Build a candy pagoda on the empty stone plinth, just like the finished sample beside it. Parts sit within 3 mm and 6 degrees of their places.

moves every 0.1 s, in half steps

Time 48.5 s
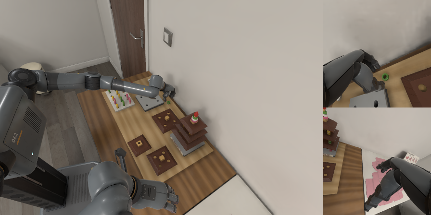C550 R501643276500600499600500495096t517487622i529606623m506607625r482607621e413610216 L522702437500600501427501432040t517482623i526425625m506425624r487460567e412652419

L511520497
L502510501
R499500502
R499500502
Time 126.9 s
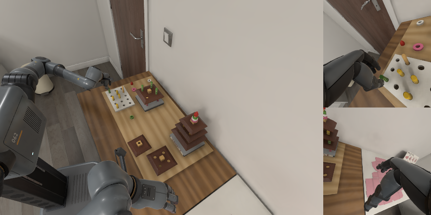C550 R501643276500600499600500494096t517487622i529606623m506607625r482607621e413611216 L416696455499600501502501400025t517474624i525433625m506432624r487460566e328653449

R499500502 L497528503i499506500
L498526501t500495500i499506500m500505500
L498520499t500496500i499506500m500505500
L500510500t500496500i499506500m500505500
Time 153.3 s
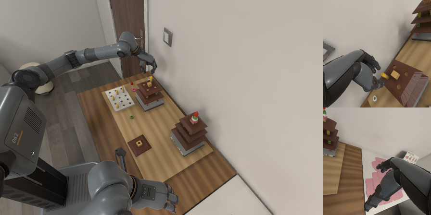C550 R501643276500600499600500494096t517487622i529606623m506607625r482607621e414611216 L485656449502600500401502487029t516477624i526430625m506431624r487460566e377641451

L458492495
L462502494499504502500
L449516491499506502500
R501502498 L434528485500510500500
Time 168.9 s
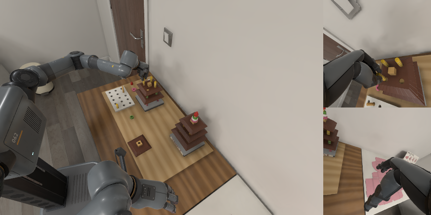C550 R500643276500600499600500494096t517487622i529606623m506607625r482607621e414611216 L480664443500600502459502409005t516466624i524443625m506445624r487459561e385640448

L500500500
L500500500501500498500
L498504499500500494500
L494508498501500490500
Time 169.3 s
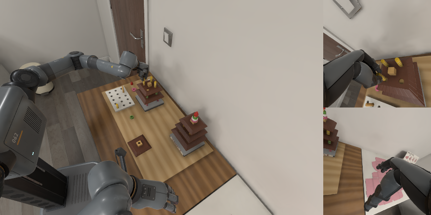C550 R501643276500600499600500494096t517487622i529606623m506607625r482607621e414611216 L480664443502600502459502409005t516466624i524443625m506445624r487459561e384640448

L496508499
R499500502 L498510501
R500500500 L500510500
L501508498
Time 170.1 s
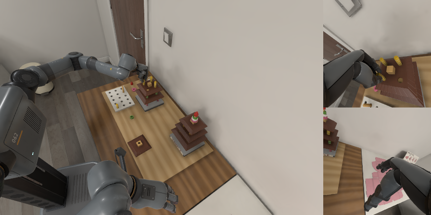C550 R500643276500600499600500494096t517487622i529606623m506607625r482607621e414611216 L479667443505600502459504409005t516466624i524443625m506445624r487459561e382642449

Lt501500500i500501500m500501500
Lt500501500i500499500m500499500
Lt500502500i500498500m500498500
L499500502t500502500i500497500m500497500
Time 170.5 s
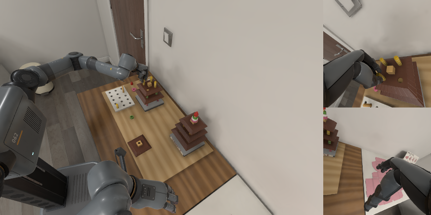C550 R500643276500600499600500494096t517487622i529606623m506607625r482607621e414611216 L479667443505600502459504409009t516468624i525441625m506444624r487459561e382642449

Lt500503500i500497500m500496500
Lt500507500i501491500m500490500r500501502
Lt500508499i501491499m500489500r500501504
Lt501505499m500491500r500501504
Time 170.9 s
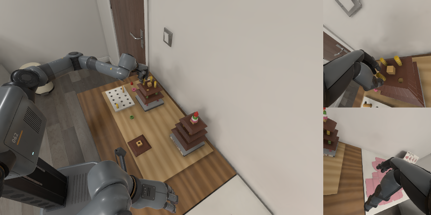C550 R500643276500600499600500494096t517487622i529606623m506607625r482607621e414611216 L479667443505600502459504409025t516475623i525432625m506433624r487460564e382642449

Lt501502500r500500503
Lr500500502
hold
L498492499r500500501
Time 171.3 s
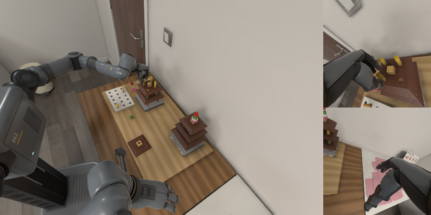C550 R501643276500600499600500494096t517487622i529606623m506607625r482607621e414611216 L479667443505600502459504409029t517476624i526431624m506431624r487460566e382642449

L498480499
R500500500 L491466496500498500500e499482504
L475456485500496500500
L464464480499496502500
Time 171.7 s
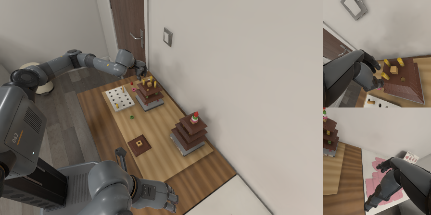C550 R501643276500600499600500494096t517487622i529606623m506607625r482607621e414611216 L477661442505600502460504408029t517476624i526431624m506430624r487460566e382639449

L461482482499496502500
L459498481499496502500e474490512
L453512475499496502500e467474516
L442528468499496502500e456466519
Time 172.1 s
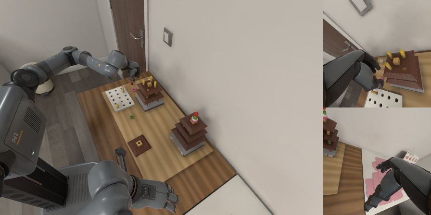C550 R501643276500600499600500494096t517487622i529606623m506607625r482607621e414611216 L468659437504600502463504407029t517476624i526431624m506430624r487460566e377636452

L431548463499494502500e454468517
L429562463499492504500e453478515
L436566467499492504500e465492509
L448562470499494504500e478508505
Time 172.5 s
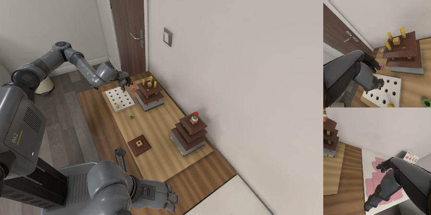C550 R500643276500600499600500494096t517487622i529606623m506607625r482607621e414611216 L451673429502600503468503405029t517476624i526431624m506430624r487460566e367631455

Re498494499 L455558474497496503500
L455560476499494502500
L445570471499492502500
L447574472499494502500
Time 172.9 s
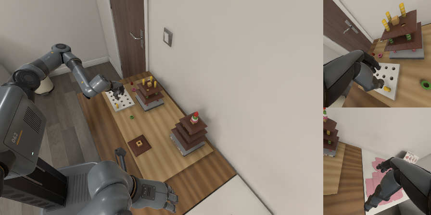C550 R500643276500600499600500494096t517487622i529606623m506607625r482607621e413610216 L441687423501600502473502404029t517476624i526431624m506430624r487460566e363635455

L460562479499496502500
L476544488499496502500
L489528495
L498514499
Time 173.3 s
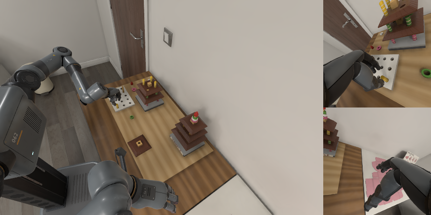C550 R501643276500600499600500494096t517487622i529606623m506607625r482607621e413610216 L436696420500600502475502403029t517476624i526431624m506430624r487460566e362639455

L500506500
hold
hold
hold
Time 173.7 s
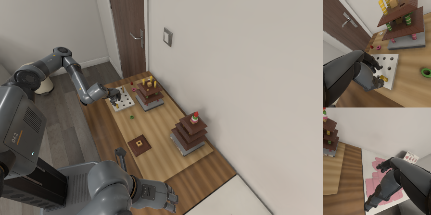C550 R501643276500600499600500494096t517487622i529606623m506607625r482607621e413610216 L436696420500600502475502403029t517476624i526431624m506430624r487460566e362640455

L498510501t500495500i500504500m500504500
L497520503
L498526501499500502500t500495500i500504500m500504500
L498526499t500495500i500504500m500504500
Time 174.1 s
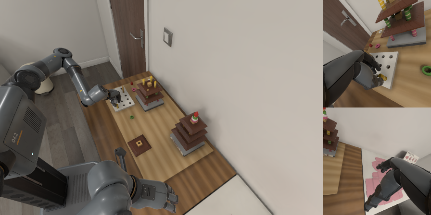C550 R501643276500600499600500494096t517487622i529606623m506607625r482607621e413610216 L435700421499600502475502403020t517471624i525434624m506434624r487460566e361641455

L500520500t500496500i500504500m500504500
L500510500t500496500i500504500m500504500
Lt500496500i500504500m500505500
L500502500t500496500i500504500m500504500
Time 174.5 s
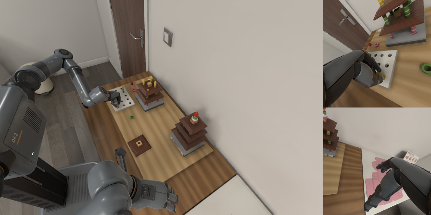C550 R501643276500600499600500494096t517487622i529606623m506607625r482607621e413610216 L435703421499600502475501403011t517466624i525439624m506439624r487460566e361643455

Lt500495500i500504500m500505500
L500498500t500501500i500499500m500505500
L500488500i500499500m500505500
L501474502t500495498i500503499m500500499
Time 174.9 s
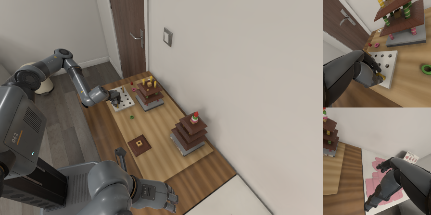C550 R501643276500600499600500494096t517487622i529606623m506607625r482607621e413610216 L436701421499600502475501403008t517467624i525439625m506445625r487460566e361642455

L512458503t500491498i500504499m500500499r500500498
L526444505500502500500t500492498m500499499r500500497
L547430508500504500500t501494499m500501500
L565422513500504500500t501495499m500502499r500500497
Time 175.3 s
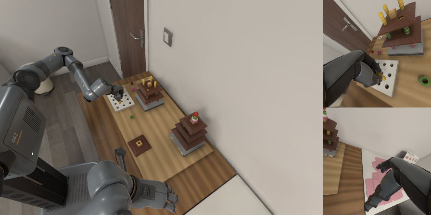C550 R500643276500600499600500494096t517487622i529606623m506607625r482607621e413610216 L441690422499600502473502404006t516464624i525440625m506443625r487460564e364639455

L571422514500504500500r500499498e545480493
L568424516500504500500e548466492
L573424515501504498500e543448493
L576426516501504498500e547450487
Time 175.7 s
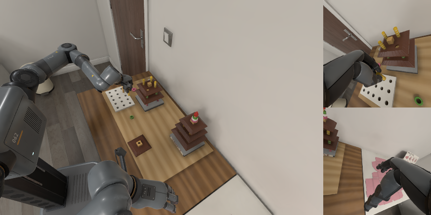C550 R501643276500600499600500494096t517487622i529606623m506607625r482607621e413611216 L459672426500600502470502405005t517464624i525440625m506443624r487459562e375632453

L580430519501504498500e552464483
L580442519500504500500i500504499r500500499
L572460517500504500500t501494498m500502499
L559478513501504498500r500500498
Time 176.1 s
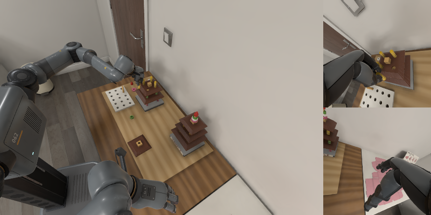C550 R501643276500600499600500494096t517487622i529606623m506607625r482607621e413610216 L475661429499600501467501405005t517463624i525441625m506443624r487459561e386627448

L543492509
L535498509501502498500
L537510510
L541518509501502498500
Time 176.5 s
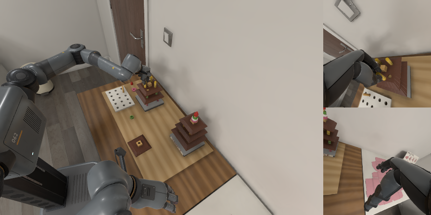C550 R500643276500600499600500494096t517487622i529606623m506607625r482607621e413610216 L484661431499600502466501406005t517463623i525441625m506443624r487459560e392628445

L530518506
L512514501
L501508498
hold
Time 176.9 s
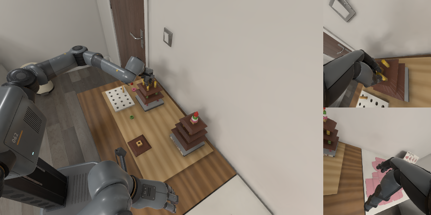C550 R501643276500600499600500494096t517487622i529606623m506607625r482607621e413610216 L487664432500600502466502406005t517463623i525441625m506443624r487459560e395629443

hold
hold
L498504501499500496500
L494508500500500492500
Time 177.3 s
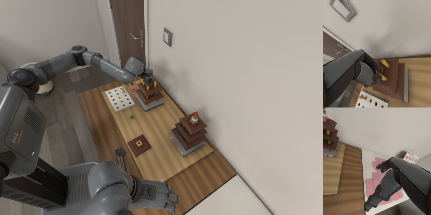C550 R501643276500600499600500494096t517487622i529606623m506607625r482607621e413610216 L487664432501600502466502406005t517463623i525441625m506443624r487459560e394629444

L496510499
L498512501
L500510500
L501508498
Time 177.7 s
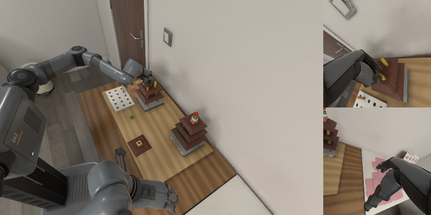C550 R501643276500600499600500494096t517487622i529606623m506607625r482607621e413610216 L486667432504600502466503406005t517463623i525441625m506443624r487459560e392631445

L501504498
hold
hold
Lt501498500i500502500m500501500
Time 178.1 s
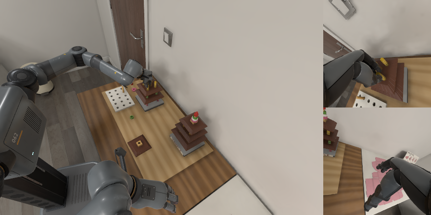C550 R501643276500600499600500494096t517487622i529606623m506607625r482607621e413610216 L486667432504600502466503406005t517463623i525441625m506443624r487459560e393631445

Lt501500500i500501500m500501500
Lt500501500i500499500m500499500
Lt500501500i500498500m500498500
L499500502t500502500i500497500m500497500
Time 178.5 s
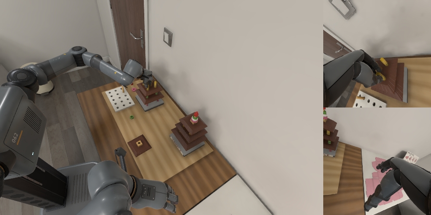C550 R501643276500600499600500494096t517487622i529606623m506607625r482607621e413610216 L486667432504600502466503406008t517465624i525439625m506442624r487459560e393631445

Lt500503500i500497500m500496500
Lt500509500i501492500m500491500r500500503
Lt500513500i501488500m500487500r500501505
Lt500513500i501489500m500487501r500501505
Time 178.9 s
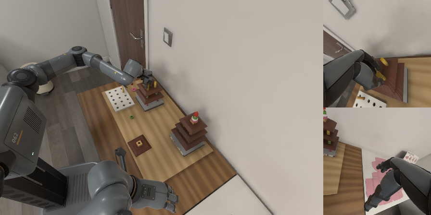C550 R501643276500600499600500494096t517487622i529606623m506607625r482607621e413610216 L486667432504600502466503406029t517475624i526429625m506431624r487460564e392631445

Lm500492500r500500504
Lr500500502
hold
hold
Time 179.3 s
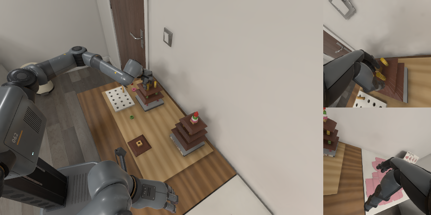C550 R501643276500600499600500494096t517487622i529606623m506607625r482607621e413610216 L486667432504600502466503406040t517481624i526425625m506425624r487460566e392631445

hold
L501494498
L501480498500502500500
L498460491500506500500
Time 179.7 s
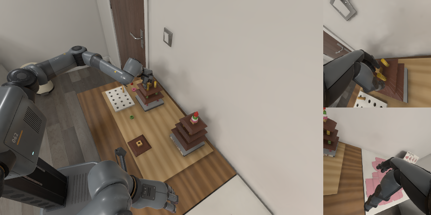C550 R501643276500600499600500494096t517487622i529606623m506607625r482607621e413610216 L486664431504600502465503407040t517481624i526425625m506425624r487460566e393630444

L497442481500510500500e502472501
L496446468500512500500
L495468457500510500500
L496490453499510502500
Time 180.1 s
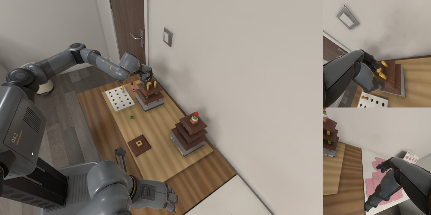C550 R500643276500600499600500494096t517487622i529606623m506607625r482607621e413610216 L485655424504600502457503410040t517481624i526425625m506425624r487460566e393626444

L495500455499508502500
L494514445500510500500
L493532424500516500500
L491544409501518502500e521520483
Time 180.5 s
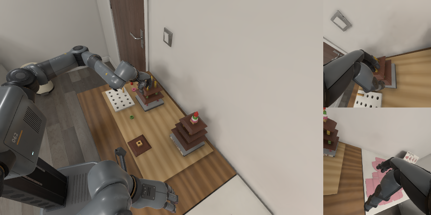C550 R500643276500600499600500494096t517487622i529606623m506607625r482607621e413610216 L484660410504600501449503414040t517481624i526425625m506425624r487460566e396628442

L492552403501520502500e526520478
L492556405499520502500e527524476
L491560407499520502500e528530472
L491560409500520500500e526530472
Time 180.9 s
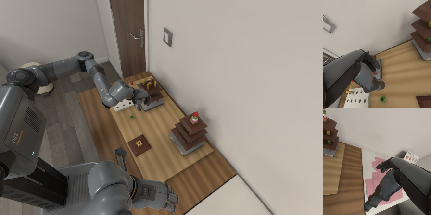C550 R501643276500600499600500494096t517487622i529606623m506607625r482607621e413611216 L482672389502600502436503423040t517481624i526425625m506425624r487460566e402634437

L490560413500520500500e524528471
L491558415499518502500e525528467
L492560413499520502500e526530463
L492564411499520502500e525534459
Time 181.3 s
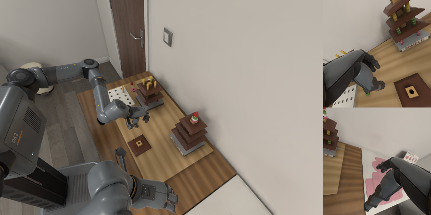C550 R501643276500600499600500494096t517487622i529606623m506607625r482607621e413611216 L480685370501600502426502433040t517481624i526425625m506425624r487460566e408640429

L492566411499520502500e523530458
L493560422498518499500
L494550443498514499500
L495536466500510500500
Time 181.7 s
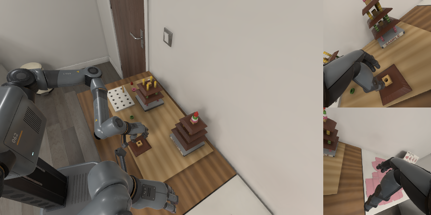C550 R501643276500600499600500494096t517487622i529606623m506607625r482607621e413610216 L479698355501600501418501443040t517481624i526425625m506425624r487460566e413646420

L498524485
L499514498
hold
hold
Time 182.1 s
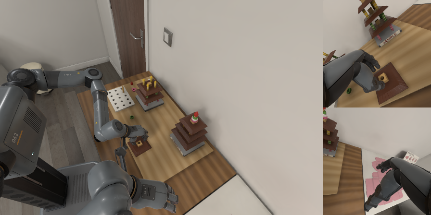C550 R501643276500600499600500494096t517487622i529606623m506607625r482607621e413610216 L479700354501600502417502444040t517481624i526425625m506425624r487460566e413648419

L500498500
hold
L501500498
Lt500495500i500504500m500502500
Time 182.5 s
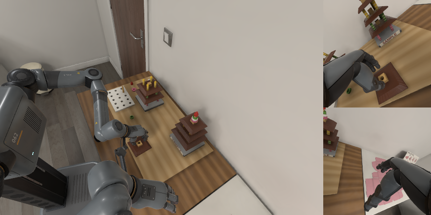C550 R501643276500600499600500494096t517487622i529606623m506607625r482607621e413610216 L479700354501600501417502444040t517481624i526425625m506425624r487460566e413648419

L499510502t500493500i499506500m500505500
L497522503499502502500i499506499
L497530503t500494499i499507499m500505500
L499530502500500500500t500495500i499506500m500505500
